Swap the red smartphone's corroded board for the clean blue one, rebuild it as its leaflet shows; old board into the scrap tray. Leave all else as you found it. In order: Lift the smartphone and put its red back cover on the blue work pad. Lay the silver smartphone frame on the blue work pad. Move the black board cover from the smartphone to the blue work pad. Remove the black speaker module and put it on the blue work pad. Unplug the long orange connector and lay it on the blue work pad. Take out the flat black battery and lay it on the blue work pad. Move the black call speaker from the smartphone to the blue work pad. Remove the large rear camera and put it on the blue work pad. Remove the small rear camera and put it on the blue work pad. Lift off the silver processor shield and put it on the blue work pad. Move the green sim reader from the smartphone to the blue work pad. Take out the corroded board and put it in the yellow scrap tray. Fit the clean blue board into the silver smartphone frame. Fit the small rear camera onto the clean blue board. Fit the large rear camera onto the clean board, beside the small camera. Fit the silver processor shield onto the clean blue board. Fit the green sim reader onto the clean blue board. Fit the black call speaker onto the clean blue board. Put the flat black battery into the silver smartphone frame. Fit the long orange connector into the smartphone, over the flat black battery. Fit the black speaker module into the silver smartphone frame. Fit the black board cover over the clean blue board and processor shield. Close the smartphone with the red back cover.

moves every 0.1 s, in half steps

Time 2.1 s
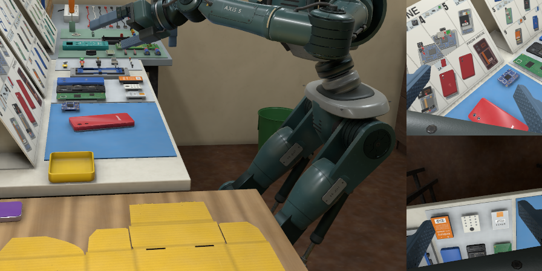C520 R481586668500600500527500404110e483549741 L450568593412535532547553570110e561553534

L506412601464556578500
L527410606461556584500
L549416606458556586500
L573424608452558592500
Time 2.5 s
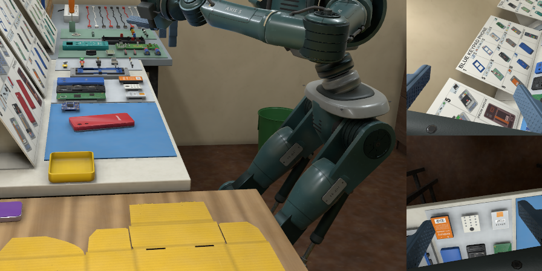C520 R481586668500600500527500404110e483549741 L457550616423498563522593530110e559555535

L595440606449558598500
L613458602445558605500
L621484591442558607500
L623510576441558609500
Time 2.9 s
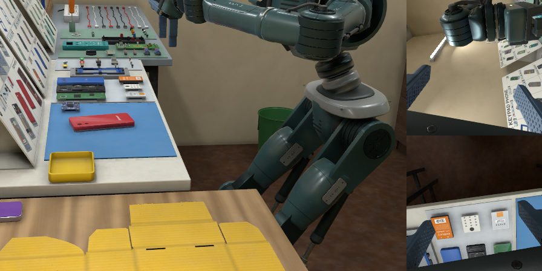C520 R481586668500600500527500404110e483549741 L478543634459486590461592496110e557554536

L617534557443556608500
L604556539445556605500
L588572518445556600500
L569582499447554594500
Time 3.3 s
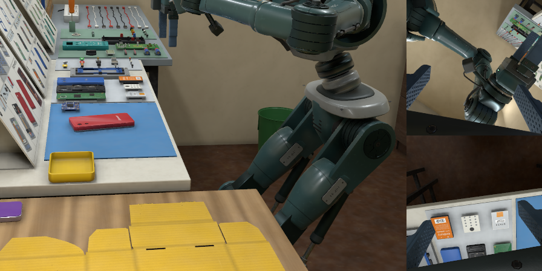C520 R481587668500600500527500404110e483549741 L502556643505518598404527500110e553552538

L552586480448554588500
L535586465450554580500
L519582453449554572500
L507576442449554564500
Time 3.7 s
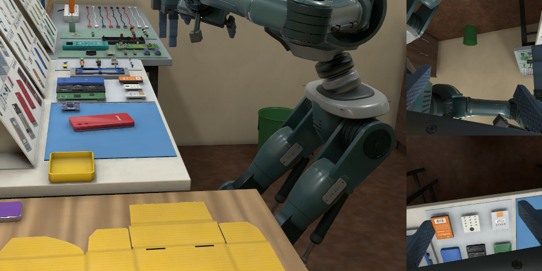C520 R481586668500600500527500404110e483549741 L508571637518555582407482533110e550548539

L495568434451552557500e486484508
L486558429453548549500e485488510
L480544428454544543500e489486508
L476532428455540537500e489490508
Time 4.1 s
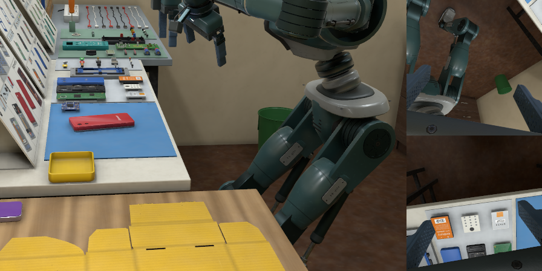C520 R481587668500600500527500404110e483549741 L506584622516585550437470571110e548545541

L474522431457536529500
L474516436462530525500
L476508444466526520500
L480502448468522517500e492494507
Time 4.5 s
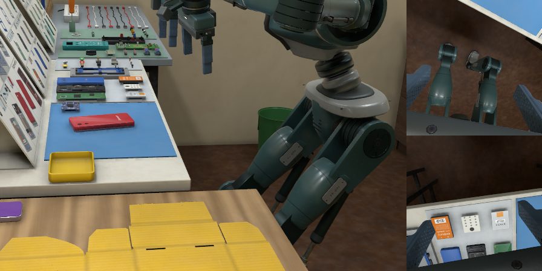C520 R481586668500600500527500404110e483549741 L500587607506598517463486592110e547543542

L483498456473518512500
L485498465479514509500
L488496473483510507500
L492496482488508505500
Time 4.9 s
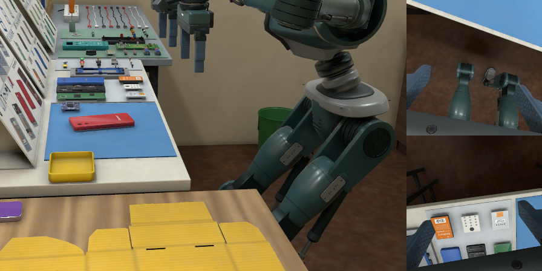C520 R481586668500600500527500404110e483549741 L497587600500600502472499596110e546541543

L496498491
hold
hold
hold
B503502499
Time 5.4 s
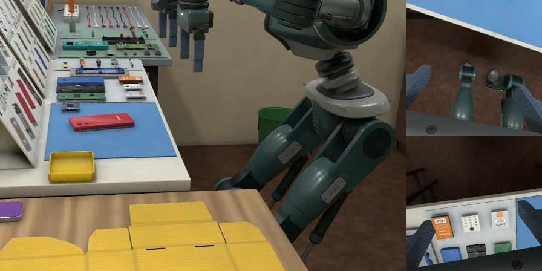C520 R481586668500600500527500404110e483549741 L497586599500600501474499596110e546541543

L500500500498500499500 B509508497
B518515493
L497502496500500500500 B527522490
B534527488
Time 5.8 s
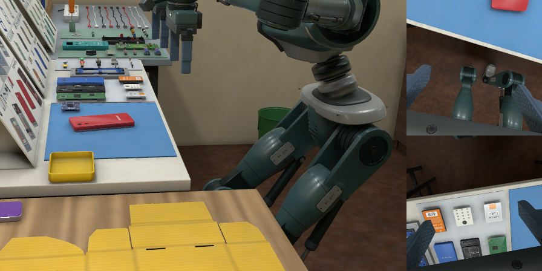C520 R474586661500600500525500403110e480549735 L489586592500600500476500597110e538541536

B538531487
B540533486
B540533485
B537530486
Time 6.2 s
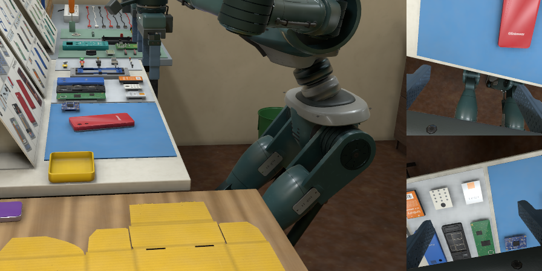C520 R461587648500600500520500402110e470549722 L473587578500600500480500598110e520541521

B533526488
B526521491
B518515494
B508507497
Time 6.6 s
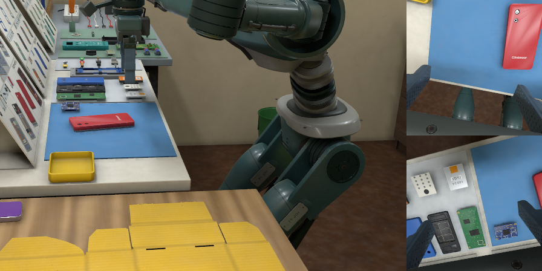C520 R453587640500600501518500402110e463549713 L463587570500600500482500598110e507541511

hold
hold
hold
hold
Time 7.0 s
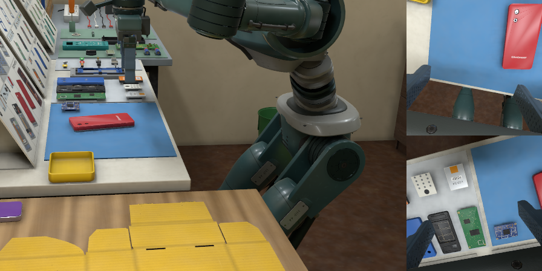C520 R454586641500600500518500402110e463549713 L464586570500600500482500598110e507541510

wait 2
R500502500 L500502500
R500512500e500512500 L500514500e500512500
R500530500e500530500 L500530500e500530500
R500546500e500544500 L500544500e500544500
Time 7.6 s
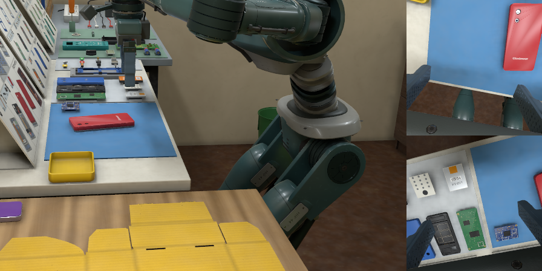C520 R453588640500600500518500402110e463552713 L464589570500600500482500598110e507544510

R500552500e500548500 L500550500e500548500
R500550500e500548500 L500552500e500548500
R500544500e500544500 L500544500e500546500
R500530500e500536500 L500530500e500536500
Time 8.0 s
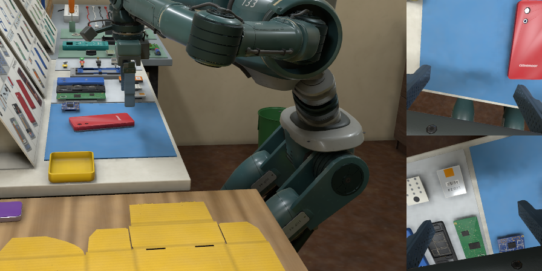C520 R453600640500600500518500402110e463562713 L463600570500600500482500598110e507554510

R500512500 L500512500
hold
hold
hold
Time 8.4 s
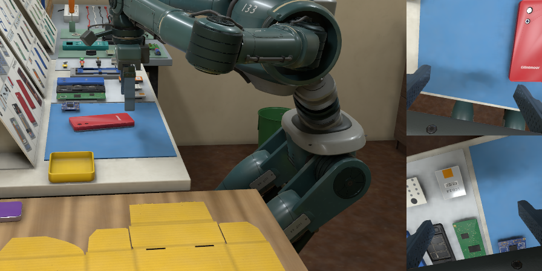C520 R453602640500600500518500402110e463564713 L463602570500600500482500598110e507556510

hold
R497500501494506493486 L498502504500498500484
R495500502489514484500 L496504509
R492500503485520478500 L494504515500498500500
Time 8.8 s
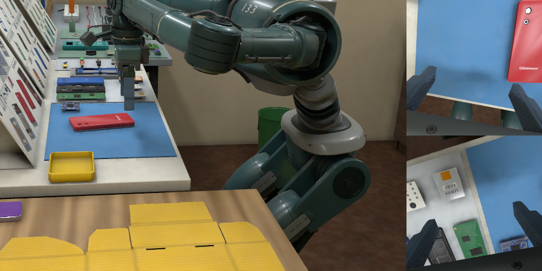C520 R453602641507600495511494401096e463565714 L463602572500600500481500598094e506556511

R492500503483522475500 L493504517500496500500
R489498504479526469500 L492504518500496500500
R489498506475532463500 L489506521500494500500
R486500507471538457500 L487506525500494500500
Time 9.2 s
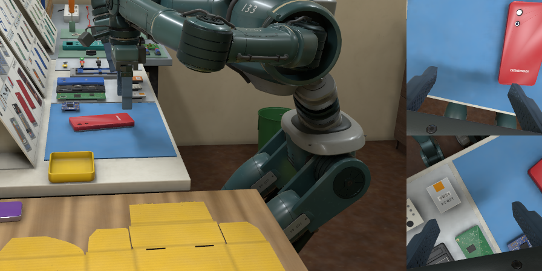C520 R451601641528593475487478403096e466570720 L461603576500600500477500597094e503556514

R484500506468542453500 L487506529500494500500
R483498508463546449500 L486508531500492500500
R482498507461548444500 L486510533500492500500
R482498507461550444500 L485508535500492500500
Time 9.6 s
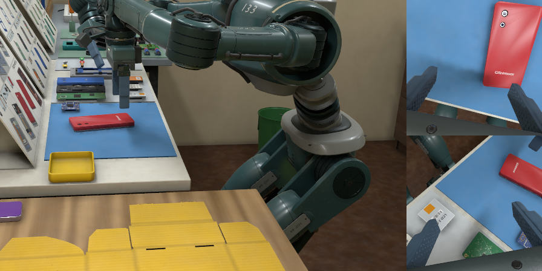C520 R447601643545566440445467423096e472578728 L458605583500600500472500596094e498557519

R482498505461550444500 L485508535500492500500
R483498508462548447500 L486508533500492500500
R484498506465544450500 L487508529500492500500
R487498505469538456500 L489508526500494500500
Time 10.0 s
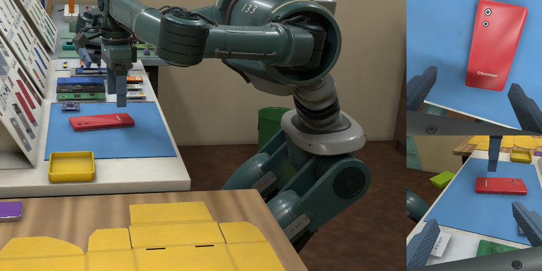C520 R443600644538529412413479456096e482587737 L455607589501600500467501594094e493557525

R489498504473534462500e537516529 L490506524502494501500
R489498504477528468500 L491504520
R492498503480524472500 L493504517500496500500
R494498504484520478500 L494504515
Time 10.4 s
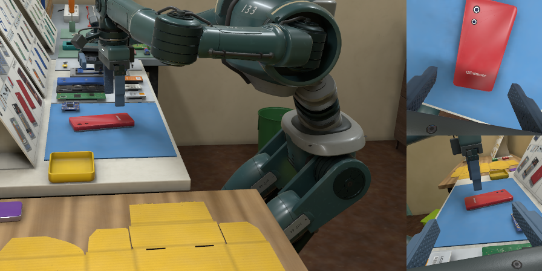C520 R441599645523506403403495477096e489590742 L453608593500600500464500593094e490558528

R495500502487516484500 L495504511500498500500
R497500501491510490500
L499500502
hold
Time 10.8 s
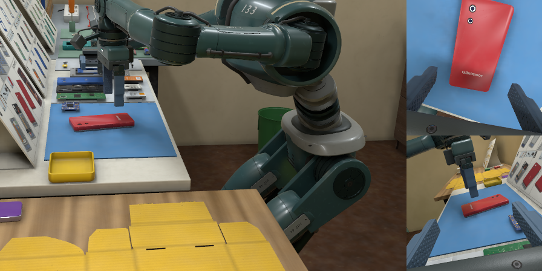C520 R440599646517500402402500483096e492592743 L452608594500600500463500593094e489558530

hold
L504518500500498500494
L510538502
L508548501e502514494
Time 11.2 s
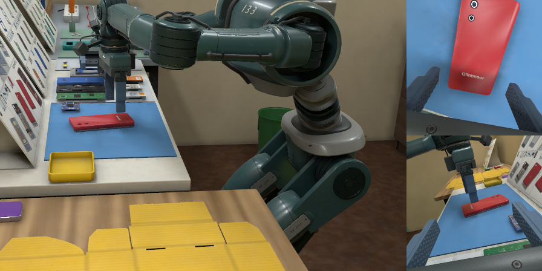C520 R440599646517500402402500483096e492592743 L454613595500600500462500593088e489560529

L504546502499500502496
L502538501
L502532501
L500524500
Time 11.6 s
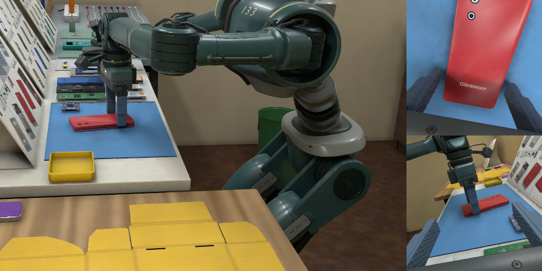C520 R440599646518500402402500482096e492592743 L454620595500600500462500593084e489563529

L500520500
L500514500
L500510500
L500508500
hold
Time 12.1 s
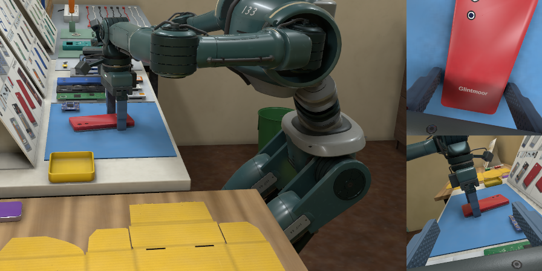C520 R440599646518500402402500482096e492592743 L454623595499600500462500593084e489564529

hold
L500498500
L500488500
hold
L500492500500500500476
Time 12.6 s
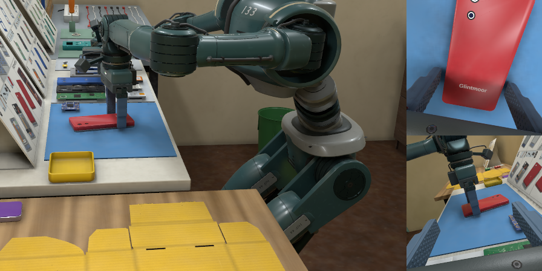C520 R440599646518500402402500482096e492592743 L454621595500600500462500593084e489563529

hold
hold
hold
hold
L500496500
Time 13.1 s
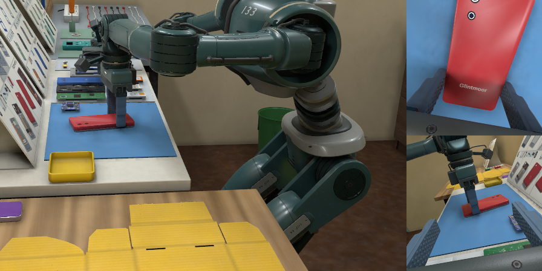C520 R440599646518500402402500482096e492592743 L454621595500600500462500593071e489563529

L500490500500498500500
L500476500500486500500
L500464500500470500500
L497450503500454500500
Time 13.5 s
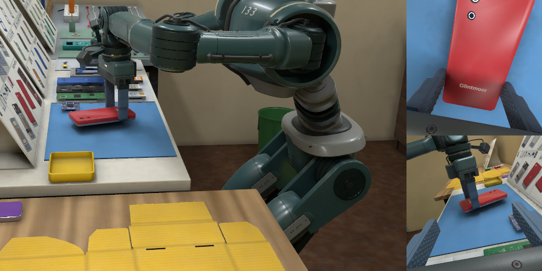C520 R440599646518500402402500482096e492592743 L454616595500600500449500586071e489561529

L495440507500440500500
L494430515500428500500
R502500496 L490424522500422500500
R504498482 L484426532500416500500
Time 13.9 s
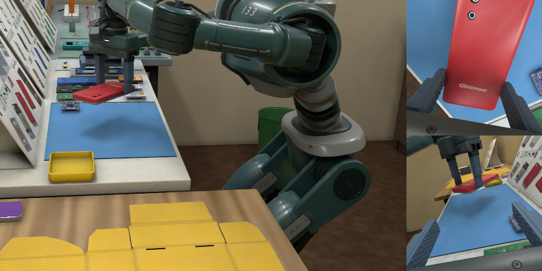C520 R441599645518500402402500482096e492592743 L452600599500600500412500547071e488554532

R505498463 L479434543500418500500
R508496442 L477454549498424499500
R511494424e472510470 L475474548498434499500
R513494414e466510463 L478498541499448502500
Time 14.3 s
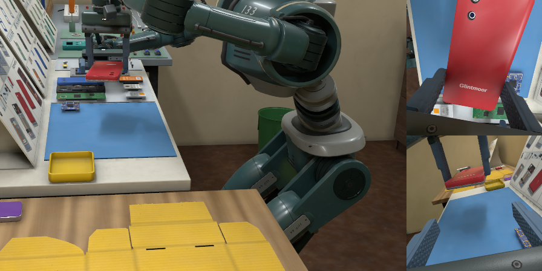C520 R442598631518500402402500482096e488594739 L447592609501600500400501496071e485546544

R512494418 L485512530499462502500
R510496432 L493512517500478500500
R505496452500500500500
R504498476
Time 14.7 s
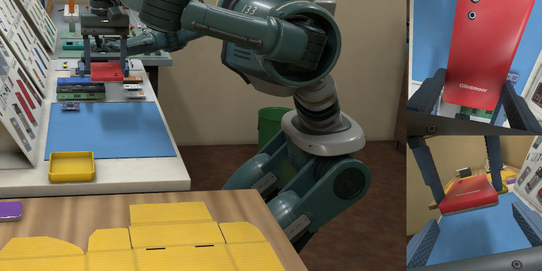C520 R444597618518500402402500482096e482597732 L446594611500600500402500482071e483546548

hold
hold
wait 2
R503494497500500500494
R507488490498500499488
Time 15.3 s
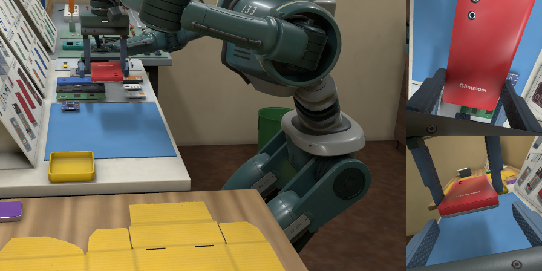C520 R445597618518500402402500482096e481597731 L446594611500600500402500482071e483546548

R509490469
R509496454499500502494
R508498457
R505498474500500500500
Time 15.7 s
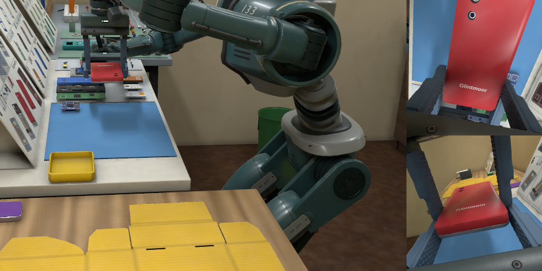C520 R446595610518499402402499482081e478598727 L446594611500600500402500482071e483546548

R503500488
hold
hold
hold
R500500500500500500479
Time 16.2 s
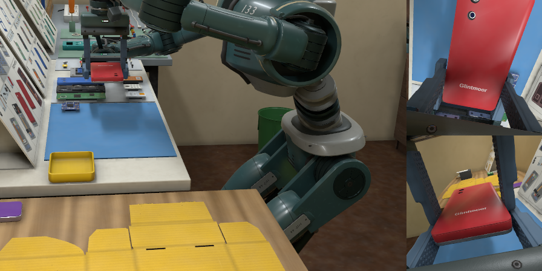C520 R447595609518499402402500482081e478598726 L446594611500600500402500482071e483546548

hold
hold
hold
hold
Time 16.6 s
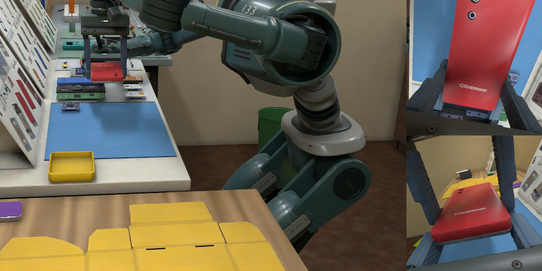C520 R447596609518499402402500482071e478598726 L446594611500600500402500482071e483546548

hold
hold
hold
L500496500
L500488500
